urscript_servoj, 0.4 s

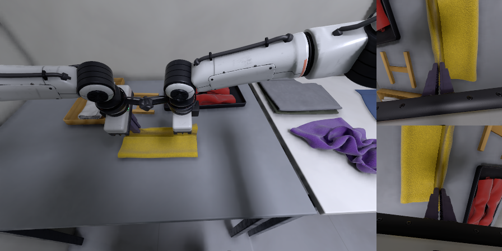R joints 103 8 -110 93 81 -70 -4, 506 18 58, 35 1 -94, 94 3 35, 5. L joints 102 44 -109 114 73 -71 -14, 502 182 58, 35 2 -94, -94 -3 -35, 5. Torso joints 279. Base. Head 0 48. Camera 149 0 466, 67 0 -74, 0 -100 0
servoj([1.8057, 0.1386, -1.9112, 1.6314, 1.4216, -1.2137, -0.0640]) # right
rq_move(245) # right
servoj([1.7752, 0.7648, -1.8944, 1.9839, 1.2771, -1.2443, -0.2520]) # left
rq_move(245) # left
set_torso([0.279])
set_base([0.000, 0.000, 0.0000])
set_head([-0.0010, 0.8385])

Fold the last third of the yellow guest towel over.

servoj([1.8402, 0.1237, -1.9846, 1.8195, 1.2204, -1.2028, 0.2049]) # right
rq_move(243) # right
servoj([1.7656, 0.8145, -1.9603, 2.1806, 1.0168, -1.2347, -0.0304]) # left
rq_move(244) # left
set_torso([0.280])
set_base([0.000, 0.000, 0.0003])
